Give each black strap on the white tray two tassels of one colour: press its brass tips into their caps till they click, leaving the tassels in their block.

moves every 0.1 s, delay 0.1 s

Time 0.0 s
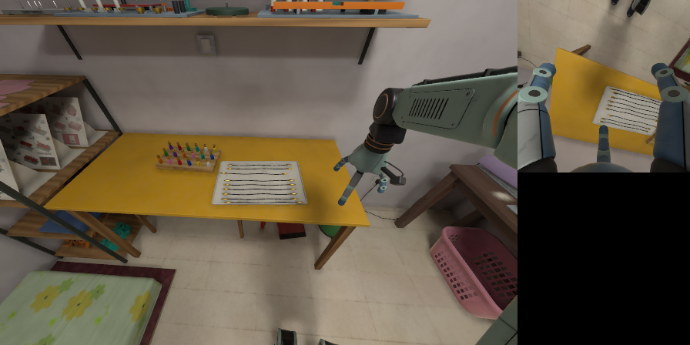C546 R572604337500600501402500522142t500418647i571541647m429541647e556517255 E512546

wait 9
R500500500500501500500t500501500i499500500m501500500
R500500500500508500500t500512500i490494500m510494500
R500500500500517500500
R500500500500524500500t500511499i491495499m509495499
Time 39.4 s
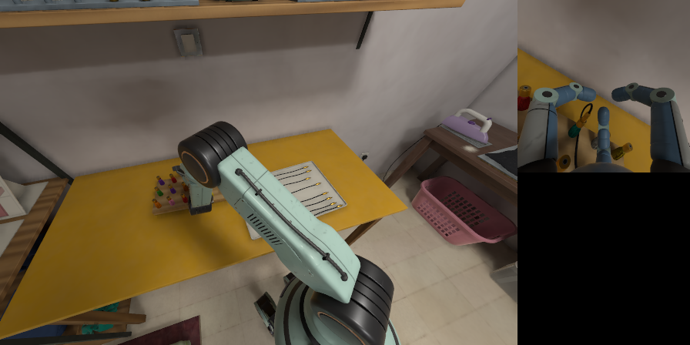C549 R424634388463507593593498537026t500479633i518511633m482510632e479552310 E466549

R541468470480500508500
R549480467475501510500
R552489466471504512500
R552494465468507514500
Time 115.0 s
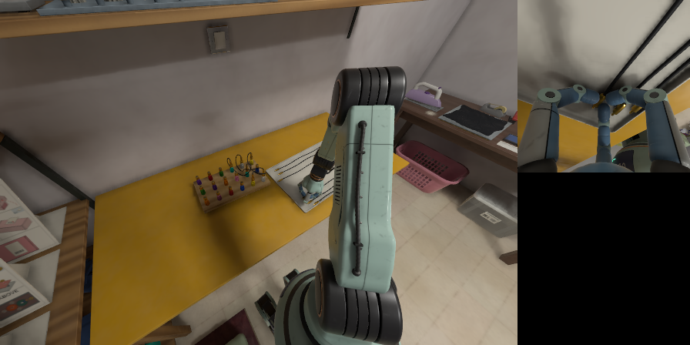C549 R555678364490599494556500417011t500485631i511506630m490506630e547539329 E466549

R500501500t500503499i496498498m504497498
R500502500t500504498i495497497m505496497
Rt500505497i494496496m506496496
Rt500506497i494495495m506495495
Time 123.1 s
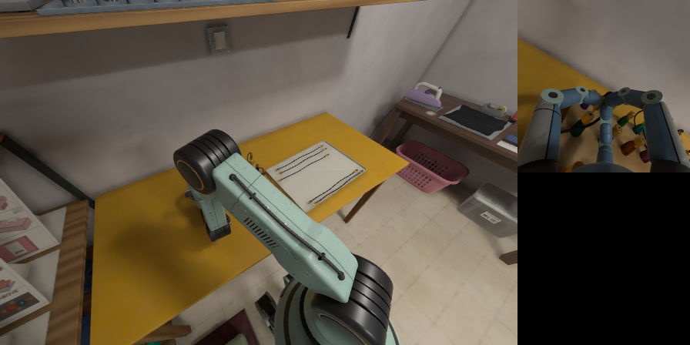C549 R432650369453501588588494547004t500488630i508507631m495507630e472564311 E466549

R500505502
R501505501
R500504500499500501500
R500503499
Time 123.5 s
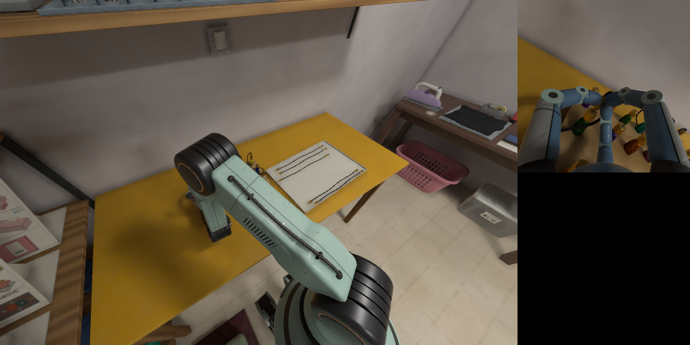C549 R432652369453501588588494547004t500488630i508507631m496507630e472565312 E466549

Rt500512494i486490488m511489489
R500502500
hold
Rt500512493i485489487m511489488
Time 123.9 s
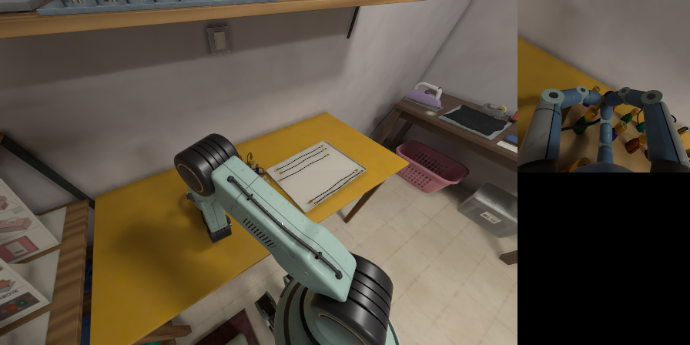C549 R432652369452501588588495547004t500488631i508507631m496507631e472566312 E466549

R500503500499500501500t500514491i483488484m513488485
R500505500498500502500
R500506500498500502500i482488484m514487485
R500507500498500502500
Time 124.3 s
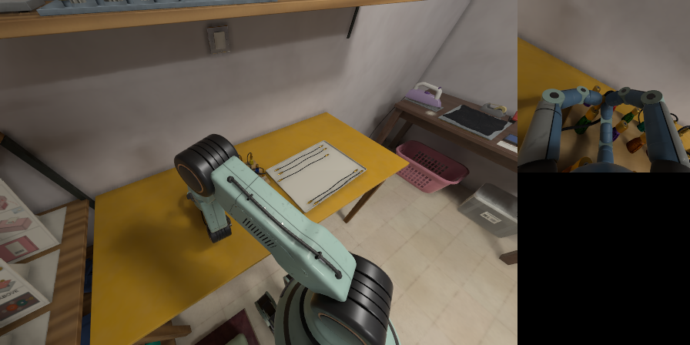C549 R432653369452501588588497548004t500489631i508507632m496507631e471566312 E466549

R500507500
hold
hold
hold
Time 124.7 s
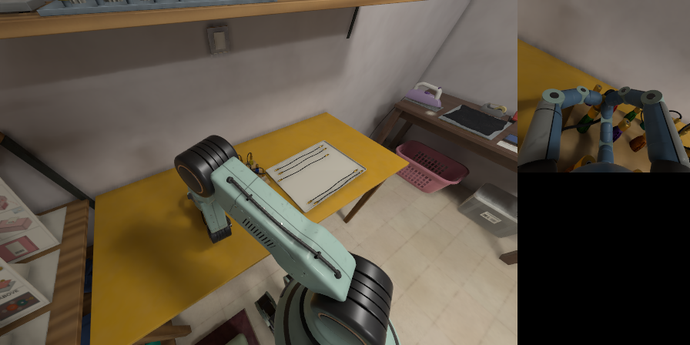C549 R432654369452502588588499548004t500488631i508506632m497507631e471567312 E466549

hold
R500501500m513489485
R500500500t500507495i490493491m506493491
R500499500t500497500i502500498m493501499
Rt500491501i510504501m486505501
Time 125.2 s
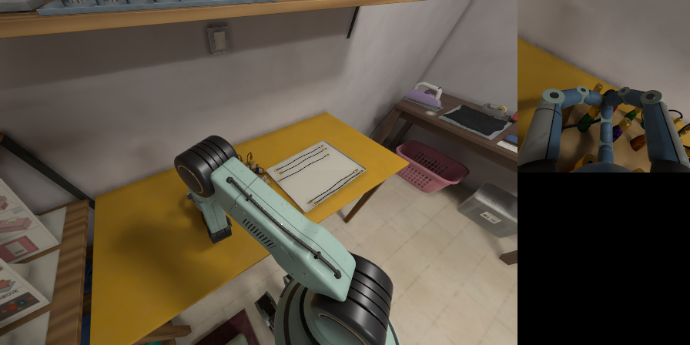C549 R432654369452502588588499548004t500488631i508507632m497507631e471567312 E466549

Rt500490502i512504501
Ri510504502m489503502
Rt500498501i504502501m495500501
hold
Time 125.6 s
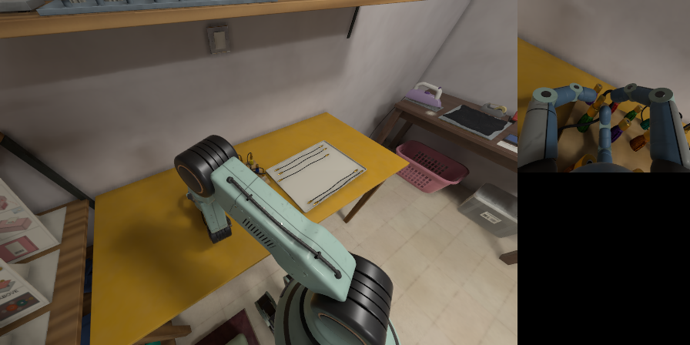C549 R432654369452502588588499548025t500479633i518510632m484511632e471567312 E466549

Rt500501500i499500500
R501493499
R503481496
R504468493
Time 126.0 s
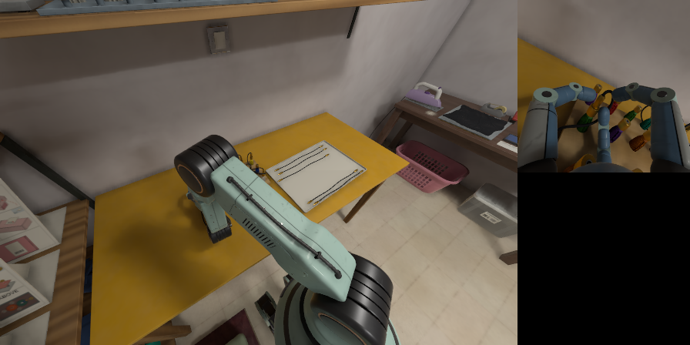C549 R432651368452502588588499548026t500479633i518511633m482510633e473563311 E466549

R504456491
R508451487496497495500
R515453481488492487500
R521464476484488481500
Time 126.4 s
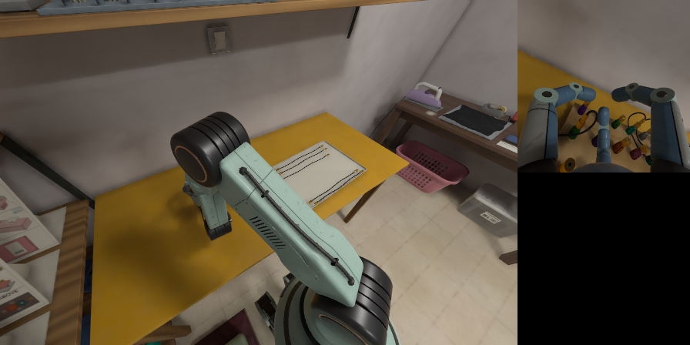C549 R435633363450509586586497551026t500479633i518511633m482510633e487538302 E466549

R523478473483486478500
R522489473485485476500
R521495475486483475500
R521498476487481473500
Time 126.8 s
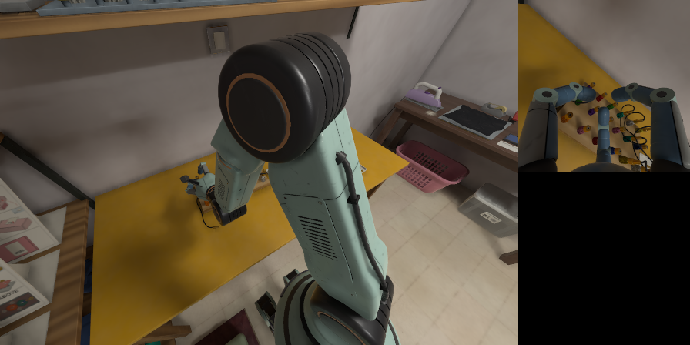C549 R444625351442545568570484570026t500479633i518511633m482510633e513516287 E466549

R520500477489481472500
R518502478490480472500
R517505480490479471500
R516509483490480471500
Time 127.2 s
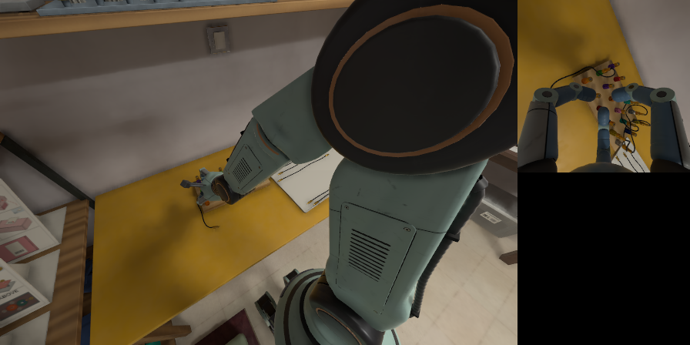C549 R452626341449573546542475587026t500479633i518511633m482510633e524511279 E466549

R513512484490480472500
R510516486490480472500
R508521488489481472500
R506526491489483473500
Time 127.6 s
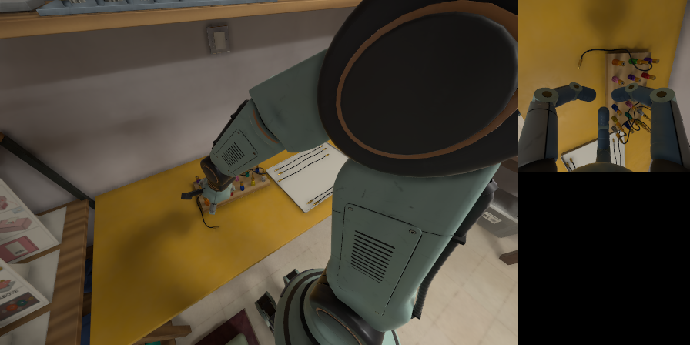C549 R459633333479596519499480598026t500479633i518511633m482510633e519513282 E466549

R504530494489484474500
R502530496491488479500
R501526498495494489500
R501518499
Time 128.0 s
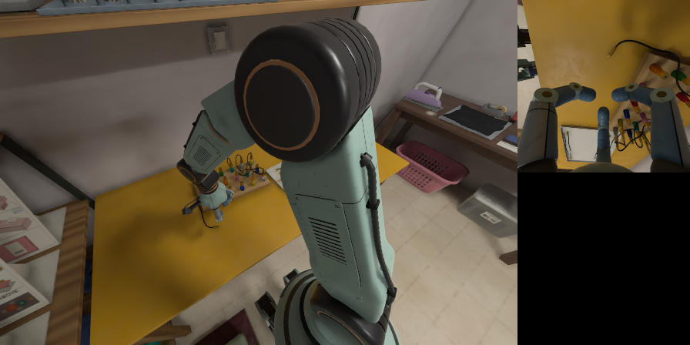C549 R462645329510599504475499597026t500479633i518511633m482510633e505522292 E466549

R501508499
R500502499500500500500
R499500500
hold
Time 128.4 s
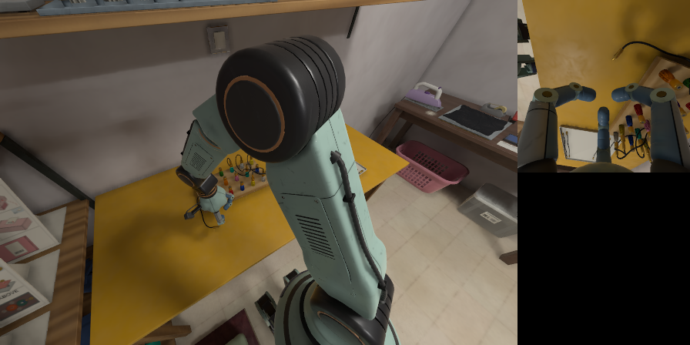C549 R462649329511599503474500597026t500479633i518511633m482510633e503523293 E466549

R495502500500500501500
R485505499501500502500
R478514499501503502500
R476528500501506501500
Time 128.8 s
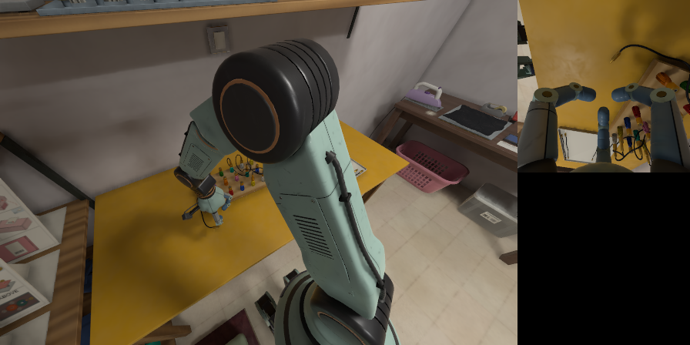C549 R458650329509600504475499597026t500479633i518511633m482510633e499525295 E466549

R481538500500508500500
R488541500499508499500
R495536500499506499500
R498529500
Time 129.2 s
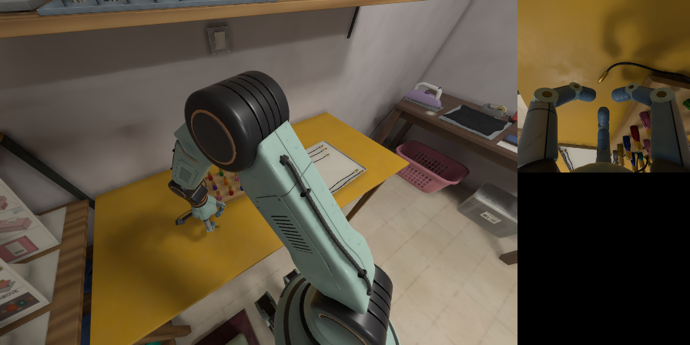C549 R451667329511599502486500599026t500479633i518511633m482510633e488536301 E466549

R500518499
R500508500
R500501500
hold
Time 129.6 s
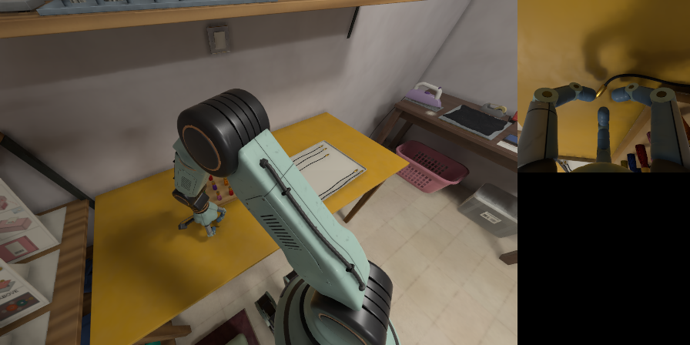C549 R450673329511599502487500599026t500479633i518511633m482510633e485539303 E466549

hold
R500505499500502500500t500502499i498499499m502499499
R501510499500503500500t500507496i492495495m509495495
R501511500t500502499i497498499m503498499
R500510500t500507497i491495495m509495495
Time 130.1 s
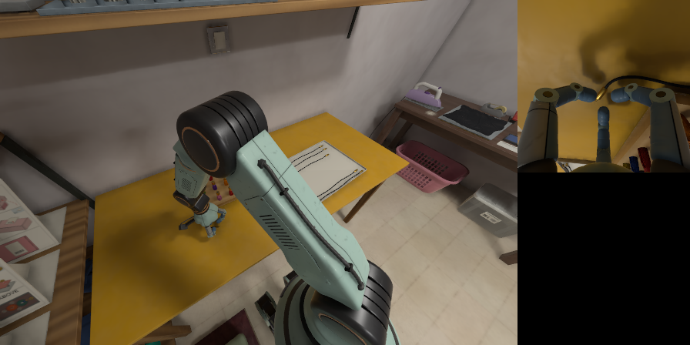C549 R451675329511599501489500599021t500481632i516509631m484509631e485541303 E466549

R500508500t500500501i499500501m501500501
R500505500t500506497i492495496m508496496
Rt500499501i502500502m498501502
R500501500t500501500i499499501m500499501
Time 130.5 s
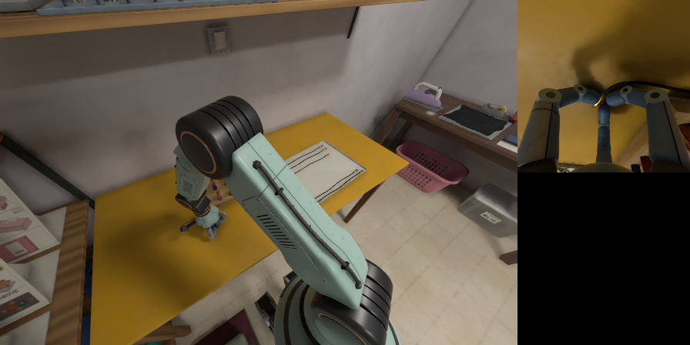C549 R451679329511599501489500599010t500485631i510507629m491507629e483543304 E466549

Ri500499500
Rt500502500i499499500
Ri498499500m502498500
R500501500t500506498i493496496m507495496
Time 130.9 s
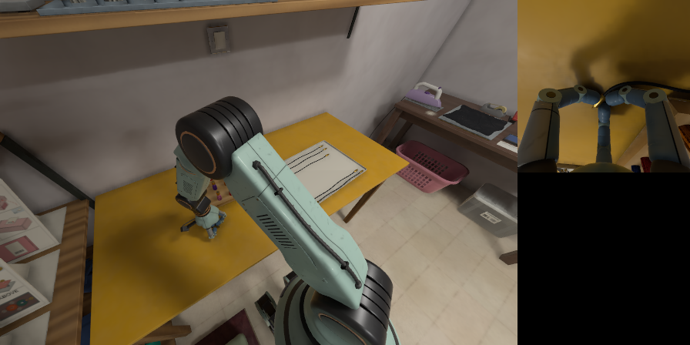C549 R451679329511599501489500599010t500485631i510506630m490507630e483543304 E466549

R500502500t500510494i488493491m512492490
Rt500511493i487492489m513491488
Rt500512493i487491489m512490489
R500502500m510489490
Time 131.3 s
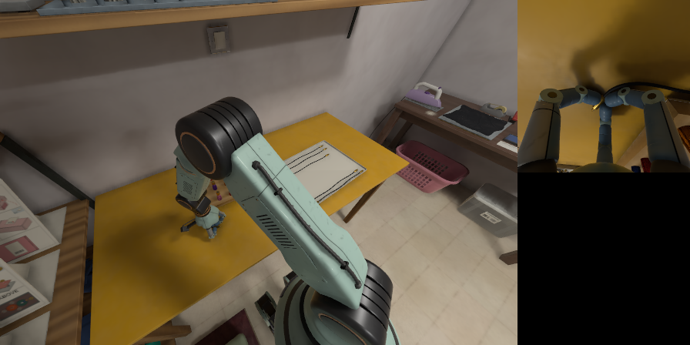C549 R451679329511599501489500599005t500487630i508506630m495507629e483543304 E466549

Rm510490490
Ri487491489
hold
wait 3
R500490500
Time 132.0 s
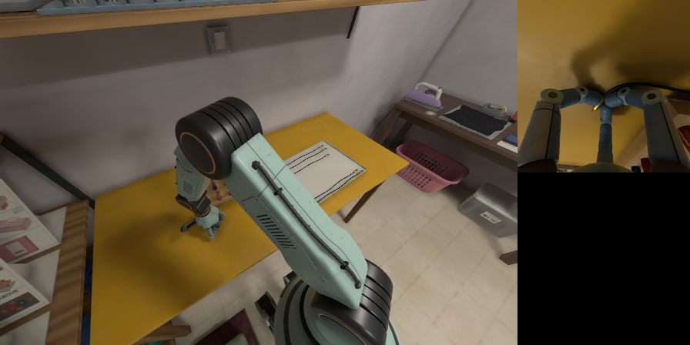C549 R450679329511599501489500599005t500487630i508506630m495507630e483543305 E466549

R501479500
R501466500502501504500
R501458500504503509500
R502450500507504513500
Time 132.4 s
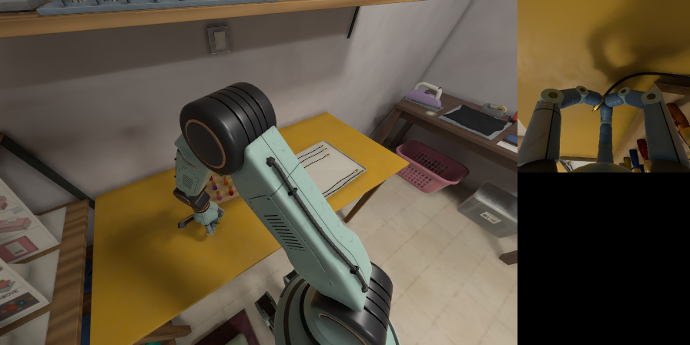C549 R451666329504600504492496600005t500488630i508507631m495507630e491533299 E466549

R502446499508505517500
R502444499509506520500
R502444500510506522500
R502445500511507523500
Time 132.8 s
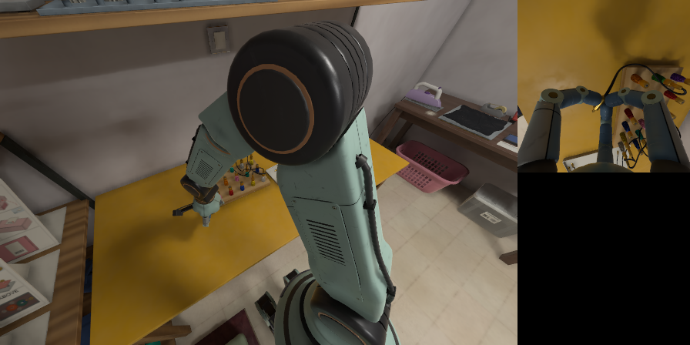C549 R451641329476595519504481598005t500488630i508507631m495507630e513516285 E466549

R502446502511508524500
R502446508511508526500
R502447515511509528500
R500451526511511527500
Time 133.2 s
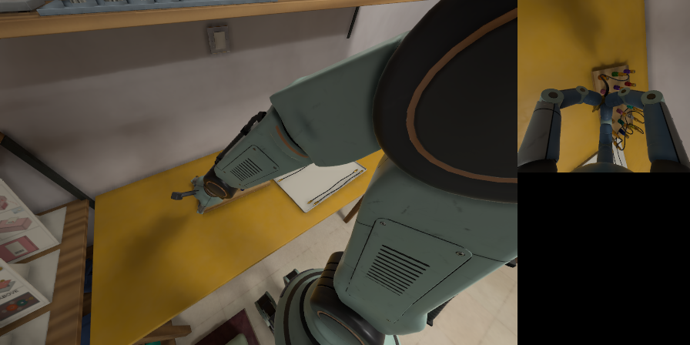C549 R451616333446574540526470592004t500488630i508507631m495507630e533508271 E466549

R499456537511513527500t500512494i486490488m511489489
R499466548510514525500
R499476555509514523500
R498485560509513521500
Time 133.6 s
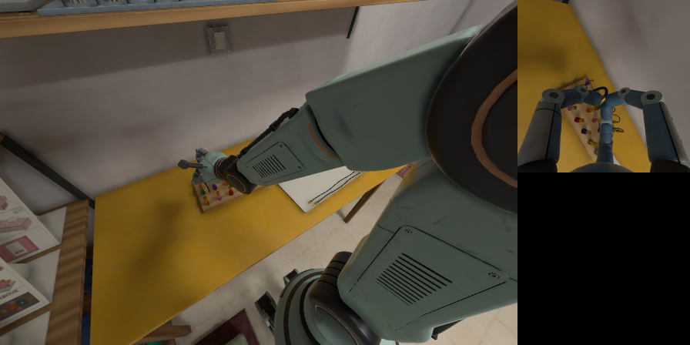C549 R450599353433543561555473579004t500489631i507507631m496507631e532509272 E466549

R498494561509512520500
R498505562508511518500t500512492i485489486m512488487
R498516561507510517500
R499531555506509514500
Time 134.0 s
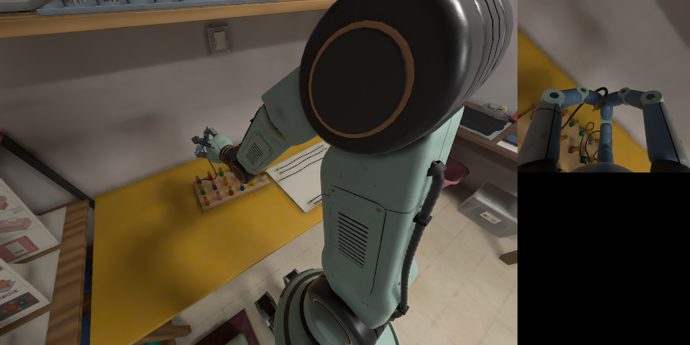C549 R450598376435520573571481568004t500489631i507507632m496507631e522513286 E466549

R499544546504507512500
R499554535502505510500
R499560524500504507500
R500559514499503505500
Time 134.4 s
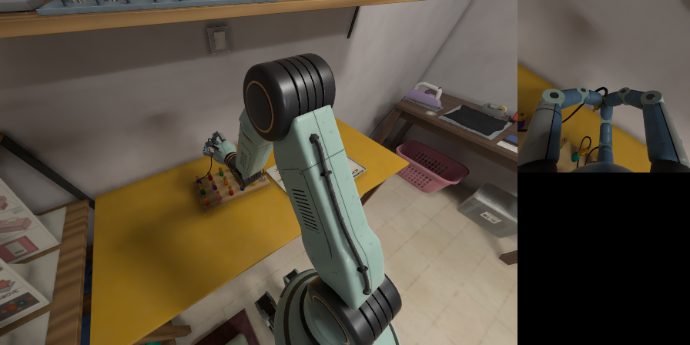C549 R450616394440506579579491561004t500489631i507507632m496507631e508531311 E466549

R500554508499502503500
R500542504
R500530501
R500516500
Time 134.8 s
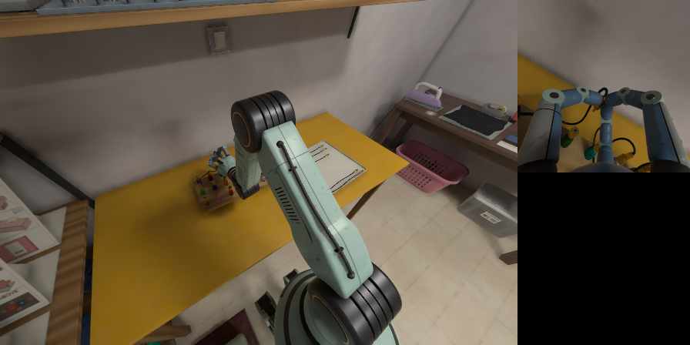C549 R450637398441505581581494559004t500489631i507507632m496507631e500549325 E466549

R500505499
hold
R500500500
hold
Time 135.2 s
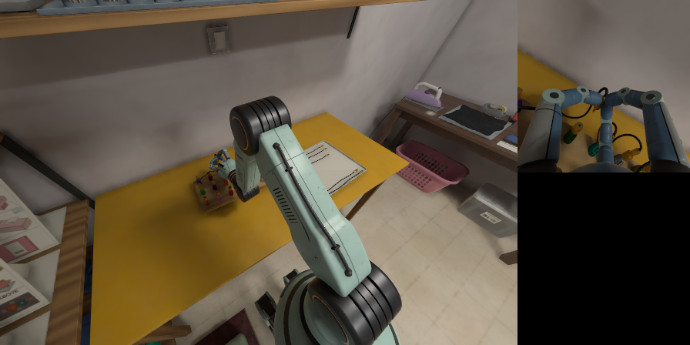C549 R450640397441505581581494559004t500489631i507507632m496507631e498553327 E466549

hold
hold
hold
hold
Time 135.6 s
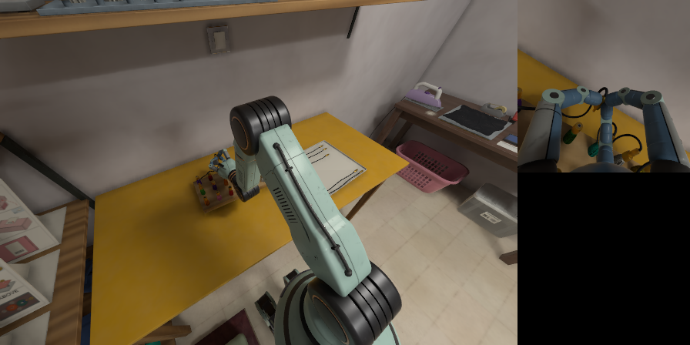C549 R450640397441505581581494559004t500489631i507507632m496507631e498553327 E466549

hold
hold
hold
R499505499501498501500
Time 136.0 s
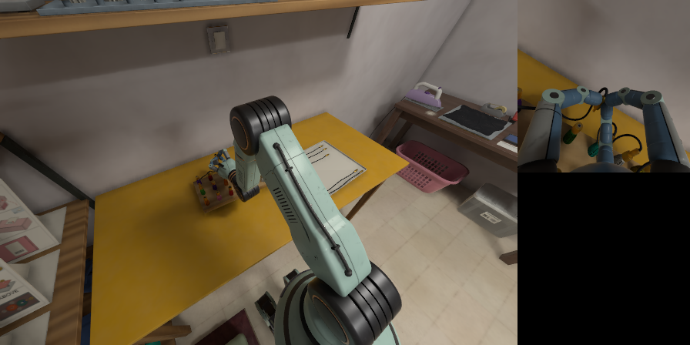C549 R450640397441505581581494559004t500489631i507507632m496507631e498553327 E466549

R499511498503496502500
R500516499
R500519499501499501500
R500516499
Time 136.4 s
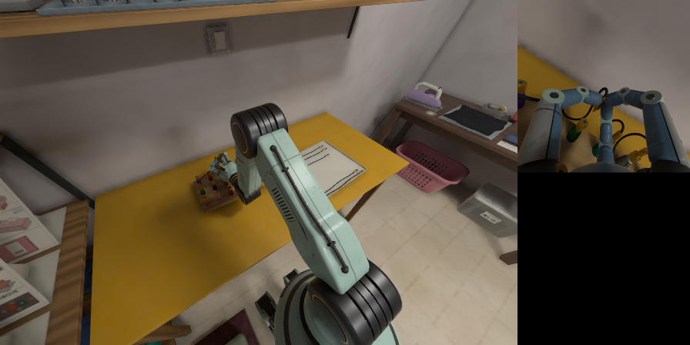C549 R449645397438502579579494562004t500489631i507507632m496507631e498558330 E466549

R500511500
R500505500
R500502500
hold
